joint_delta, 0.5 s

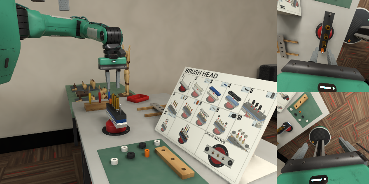R joints 98 38 -60 123 -63 115 -87, 395 -151 454, 0 0 -100, 0 -100 0, 110. L joints 89 72 -98 129 84 -83 -10, 432 325 185, 0 0 -100, -92 -38 0, 30. Torso joints 686. Base. Camera 574 -591 381, -4 97 -24, 100 4 -1

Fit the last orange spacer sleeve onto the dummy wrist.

R501500501501501500501500 L512306492415516508607500 B500500500
